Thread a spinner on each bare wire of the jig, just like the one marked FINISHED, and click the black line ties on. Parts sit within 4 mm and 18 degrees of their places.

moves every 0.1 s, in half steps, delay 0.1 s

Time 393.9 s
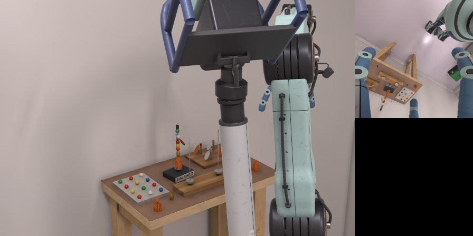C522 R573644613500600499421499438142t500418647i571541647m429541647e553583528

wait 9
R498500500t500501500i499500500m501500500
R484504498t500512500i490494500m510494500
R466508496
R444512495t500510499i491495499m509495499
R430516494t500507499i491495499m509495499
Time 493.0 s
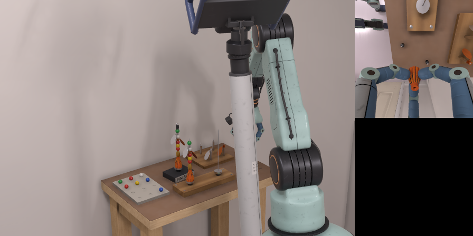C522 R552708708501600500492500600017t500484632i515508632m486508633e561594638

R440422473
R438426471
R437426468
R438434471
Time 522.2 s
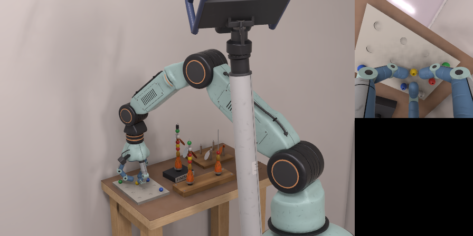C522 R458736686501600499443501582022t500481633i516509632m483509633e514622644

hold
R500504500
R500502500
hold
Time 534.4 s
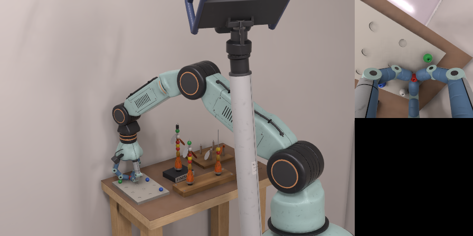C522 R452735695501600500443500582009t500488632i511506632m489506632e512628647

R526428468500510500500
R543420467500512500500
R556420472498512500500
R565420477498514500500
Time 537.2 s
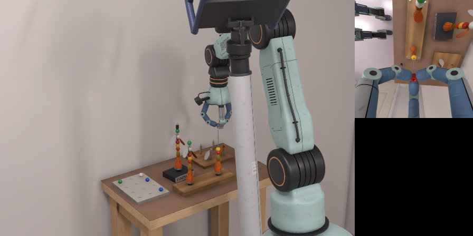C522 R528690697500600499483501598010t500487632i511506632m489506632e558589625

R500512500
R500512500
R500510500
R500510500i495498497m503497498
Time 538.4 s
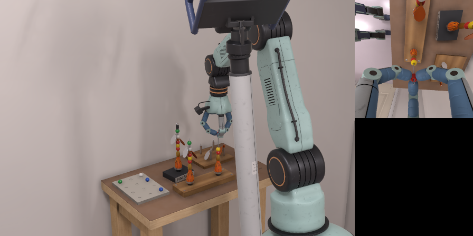C522 R528700697500600499483501598009t500487632i511506632m488505632e556591630

R500538500
R500528500
R500516500
R500508500i497498497m505499497
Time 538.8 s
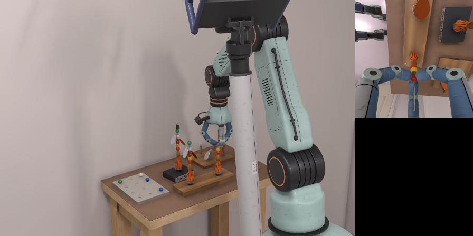C522 R528707697500600499483501598009t500487632i511506632m488505632e555592633

hold
hold
hold
Rt500501499i498499499m502499499
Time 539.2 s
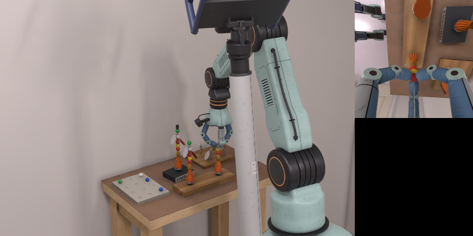C522 R528708697500600499483501598009t500487632i511506632m489506632e555592633

Rt500499500i499500500m500499500
Rt500498500i502501500m498501500
Rt500496500i504502500m496502500
Rt500496500i504502500m496503500
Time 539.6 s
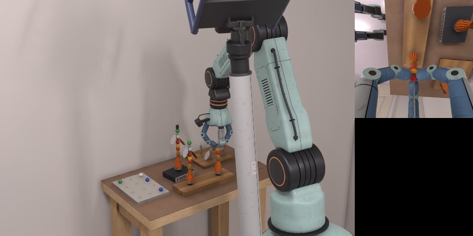C522 R528708697500600499483501598013t500485632i512507632m487506632e555592633

Ri503502500
Rt500498500
hold
R500490500i501501501
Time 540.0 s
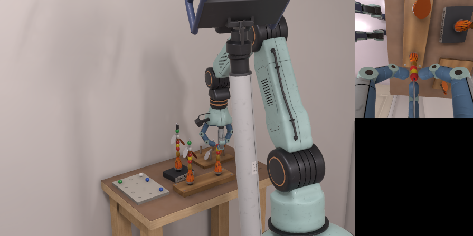C522 R528708697500600499483501598020t500482632i516509632m484509633e555592633

R500472500
R500450500
R500430498
R503422509
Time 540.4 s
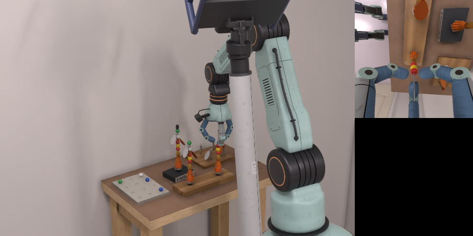C522 R528700697500600499483501598021t500481632i516510633m484509633e557590628

R505424529
R509456552
R513504574
R516542582
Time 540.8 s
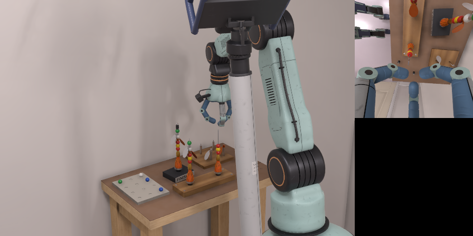C522 R529688705500600499483500598021t500481632i516510633m484509633e557592632

R514558582
R513564575
R513568572
R514570570
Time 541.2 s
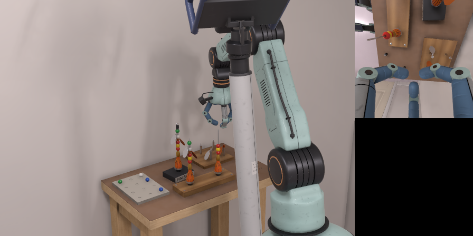C522 R532701722500600499483501598021t500481632i516510633m484509633e554602649

R512572567
R511570561
R507562550
R506550536
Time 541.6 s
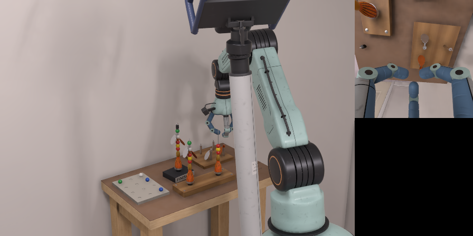C522 R535716735500600499483501598021t500481632i516510633m484509633e553613662

R504538523
R502522513
R501510504
hold
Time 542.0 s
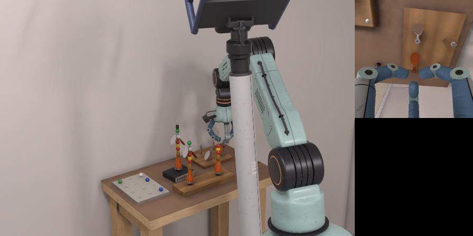C522 R536723740500600499483501598021t500481632i516510633m484509633e553618666

hold
hold
R500506500500506500500t500501500i498499499m502499499
R500512500500510500500t500503498i495497497m505497497
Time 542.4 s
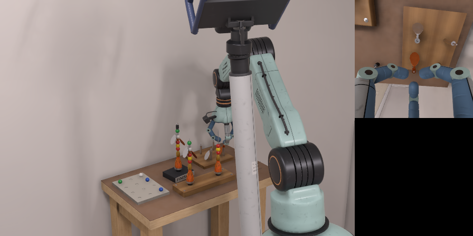C522 R536723740500600499484501599021t500481632i516510633m484509633e553618666

R500518500500510500500t500501500i498499499m502499499
R500520500500508500500t500503499i497498498m503498498
R500520500500506500500t500500501i500500501m500500501
R500518500t500502499i497498499m503499499
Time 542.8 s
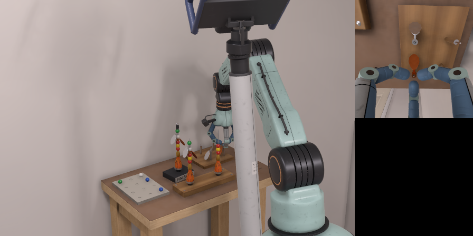C522 R536727740500600499490501600014t500484632i513508631m488507631e552619667

R500512500t500499501i502501502m498501502
hold
Rt500499501
hold
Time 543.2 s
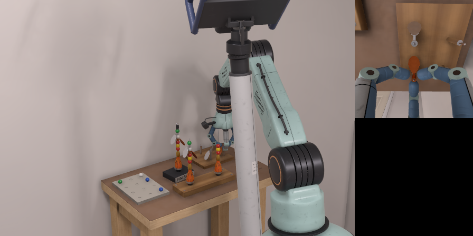C522 R536729740500600499491501600017t500483632i514508633m486508632e552620667

Rt500505500i496498500m504498500
hold
Rt500505500i496497500m504498500
Rt500504500i496497500m504498500
Rt500504500i496497500m504498500
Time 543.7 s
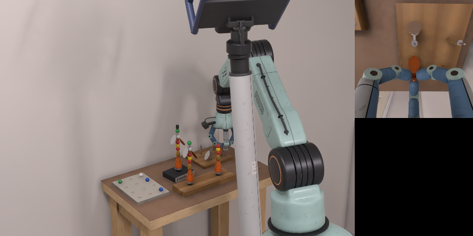C522 R536729740500600499491501600008t500489632i510506633m490506633e552620667

Rt500499500i498499500m501500500
Rt500501498i497499497m503498497
Rt500502497i496498496m504498496
R500496500t500503498i497498497
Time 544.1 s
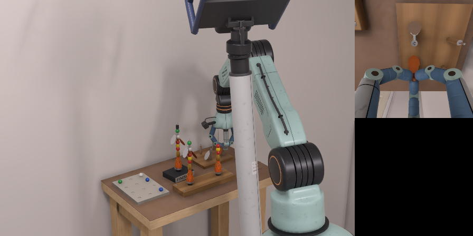C522 R536729740500600499491501600005t500489632i509505633m491505633e552620667

R500480500m503498498
R500464500500498500500
R500464498500488500500
R499472496500476500500
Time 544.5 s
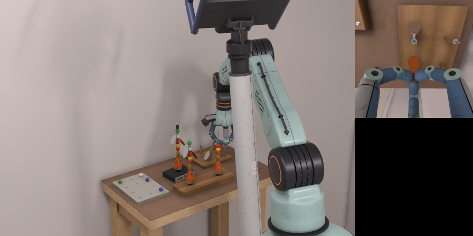C522 R536724740500600499489501599005t500490632i509505632m491505632e553617665

R499478494500468498500
R497478491500464498500
R498480489500464500500
R498480489498464500500
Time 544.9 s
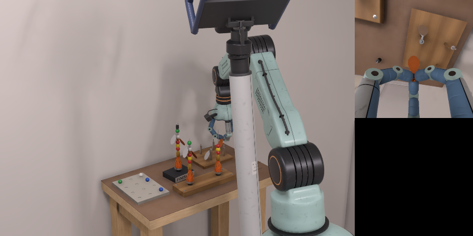C522 R535719738501600500465500594005t500490632i509505632m491505632e553614663

R498480487498464500500
R498482487500464500500
R497482485500464500500
R497482485500464500500
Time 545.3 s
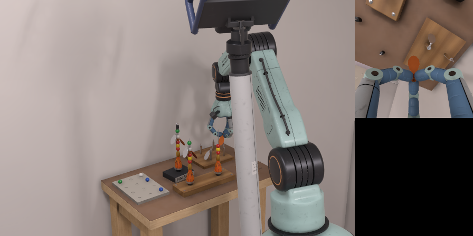C522 R535715735501600499441501581005t500490632i509505632m491505632e553611660

R497484483500464500500
R497484483500464500500
R497484483498464500500
R497484483498464500500
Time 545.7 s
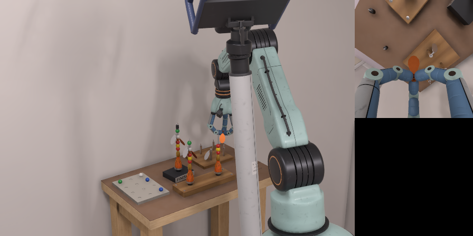C522 R534711732500600500422501562005t500490632i509505632m491505632e553608656

R497484483500464500500
R497484483500464500500
R497486483500464500500
R497486483500464500500
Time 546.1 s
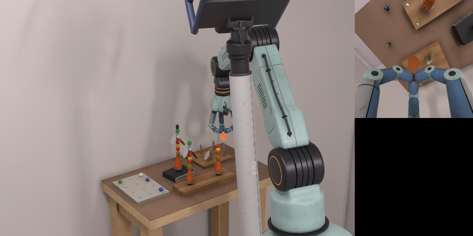C522 R534707728500600499408501539005t500490632i509505632m491505632e553605653

R497486483500464500500
R497484481498464500500
R495486481498464500500
R495486483500464500500
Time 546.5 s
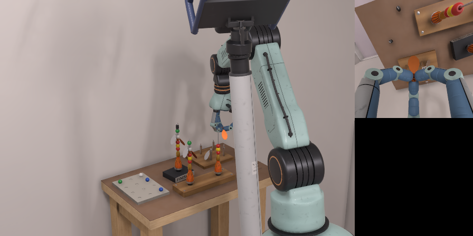C522 R533704724500600499401501512005t500490632i509505632m491505632e554602649

R497486481500464500500
R497486481500464500500
R495486481500464500500
R495488481500464500500
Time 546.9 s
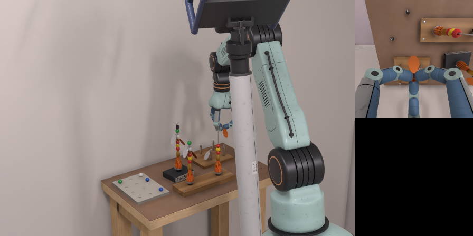C522 R532701720500600499401500484005t500490632i509505632m491505632e554599645

R497486483500464500500
R497486481500464500500
R497488481498464500500
R497488481500464500500
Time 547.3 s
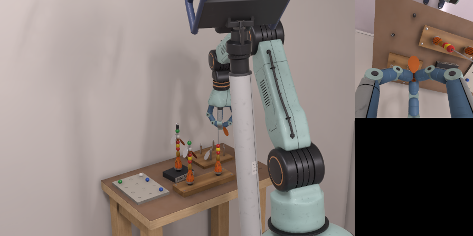C522 R531698716500600499409500459005t500490632i509505632m491505632e555597641

R495488481500464500500
R495486481500464500500
R495486481500464500500
R498490479498464500500
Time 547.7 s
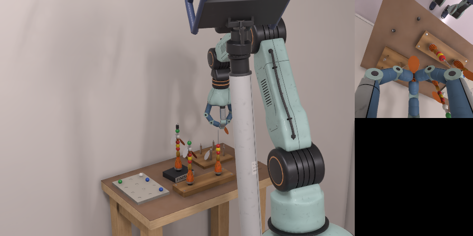C522 R531696712500600499424500435005t500490632i509505632m491505632e555594637

R497490481498464500500
R495488481500464500500
R496488479500464500500
R496488479500464500500
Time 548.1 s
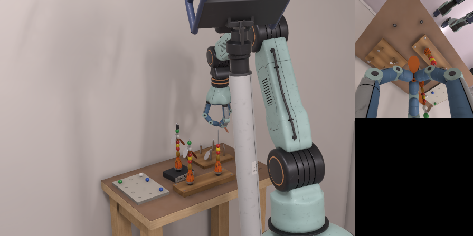C522 R530693708501600499444500417005t500490632i509505632m491505632e556592633

R498490479500464500500
R498490479500464500500i498497498
R495488481500464500500
R496490479498464500500
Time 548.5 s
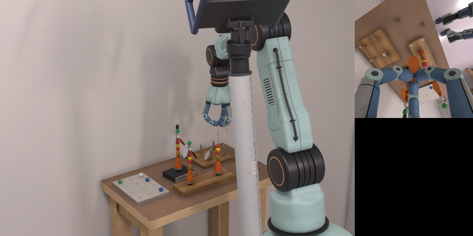C522 R529691703501600499469500405005t500490632i509504632m491505632e557591629

R496492479498464500500
R496492479500464500500
R495494481500468500500
R497496483500474500500
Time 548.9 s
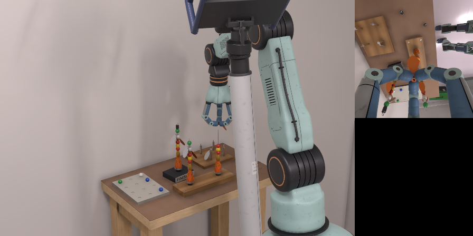C522 R528689699501600499495499400005t500490632i510504632m491505632e558589626

R498500489500480500500
R499504496500488500500
R500504498500494500500
hold
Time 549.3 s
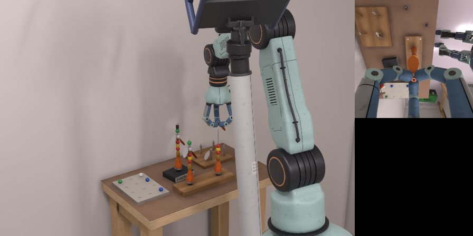C522 R528689697501600499508499400005t500490632i510504632m491505632e558589625

hold
hold
R500502500500504500500
R500506500500508500500
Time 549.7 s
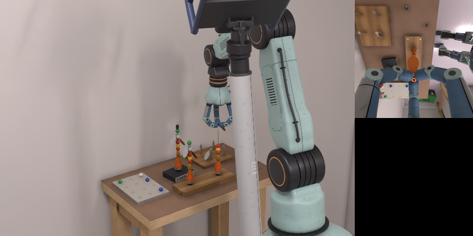C522 R528689697501600499508499400005t500490632i510504632m491505632e558589625

R500510502500510500500i497499498m502498499
R500512502500510500500
R500512500
R500512500
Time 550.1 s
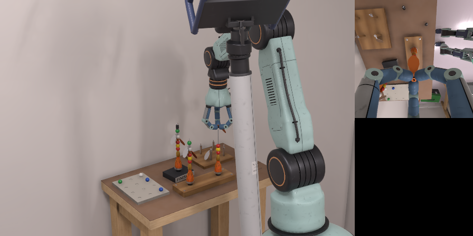C522 R528692697501600499501499400005t500490632i509505632m491505632e558589626

R500512500
R500512500
R500510500
hold
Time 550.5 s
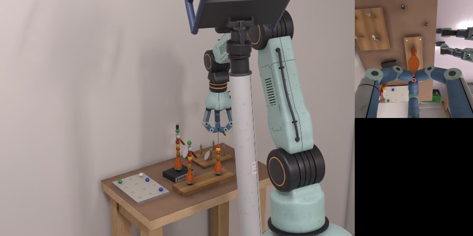C522 R528694697501600499501499400005t500490632i509505632m491505632e557589627

hold
R500516500
R500534500
R500544500
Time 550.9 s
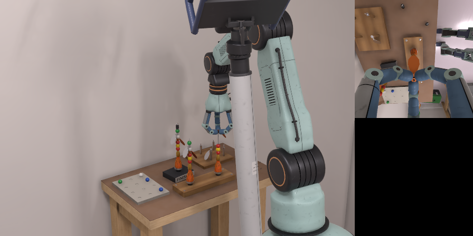C522 R528698697501600499502499400005t500490632i509505632m491505632e556590628

R500544500
R500534500
R500522500
R500510500
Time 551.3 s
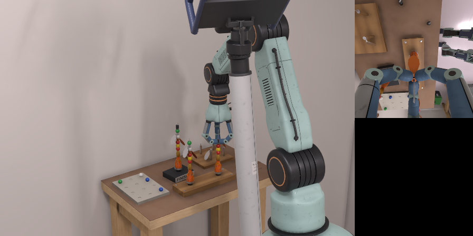C522 R528705697501600499502499400005t500490632i509505632m491505632e555592632

hold
hold
hold
Rt500501500i499499499m502499499
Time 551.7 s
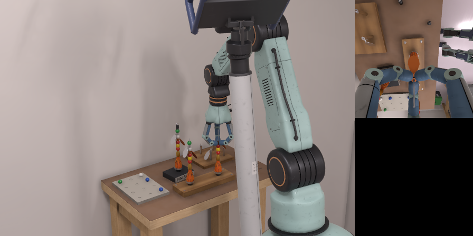C522 R528706697501600499502499400005t500490632i509505632m491505632e555592632

Rt500500499i499500500m501500500
Rt500498500i502501500m498501500
Rt500496500i504502500m496502500
Rt500492501i507504500m492504500
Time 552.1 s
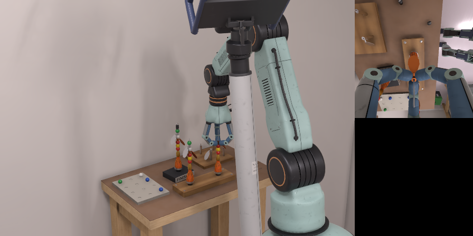C522 R528706697501600499502499400009t500488632i511506632m489506633e555592632

Rt500493500m494504500
Rt500496500
hold
R500490500
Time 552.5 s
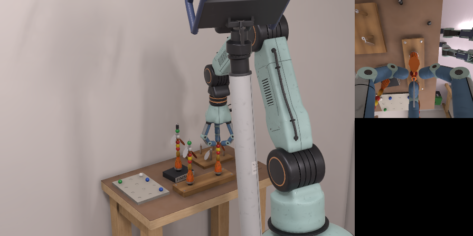C522 R528706697501600499502499400022t500481632i517509633m483509633e555592632

R500470500
R500446500
R500424500
R484414501
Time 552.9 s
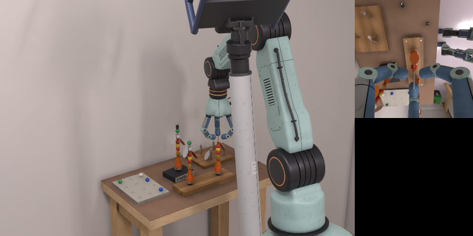C522 R528695697501600499502499400022t500481632i517509633m483509633e557590627

R459416503
R432434504
R409454508
R397478508
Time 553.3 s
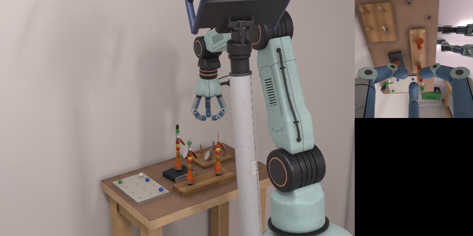C522 R514680698501600500502500400022t500481632i517509633m483509633e554590626

R395498507500502502500
R395512507500502502500
R397526508
R401538507
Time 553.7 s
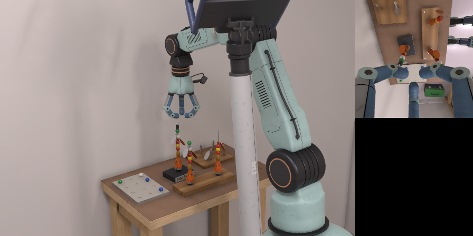C522 R492682700502600499501499400022t500481632i517509633m483509633e543596634

R407550508
R415562507
R424572507
R432580504
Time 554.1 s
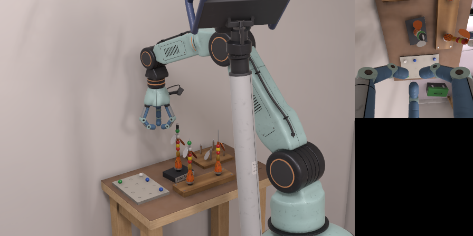C522 R473695701502600499501499400022t500481632i517509633m483509633e531607641

R440590503
R453594504
R465600502
R475596502500502502500
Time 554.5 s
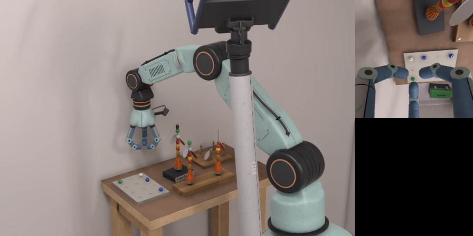C522 R462715701502600499501499400022t500481632i517509633m483509633e521619647

R486584501
R494568501
R498546500
R500528500
